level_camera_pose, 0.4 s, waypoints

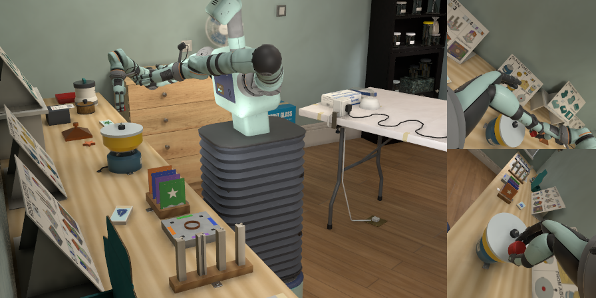R -421 553 2040, 0 100 1, 5 1 -100, 24, tips 13 20 104, 19 56 105, 4 57 106. L -276 369 1822, -65 5 76, 71 -33 63, 81, tips 13 10 103, 18 -89 104, 3 -89 105. Base. Camera 783, -1 34 94, 100 2 0
R395638760500600501505501400024t500500500i500500500m500500500 L431592705435505576571467563081t500500500i500500500m500500500 B500500500

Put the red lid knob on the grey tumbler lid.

R397642743500600500505500400010t502518495i499488496m500493498
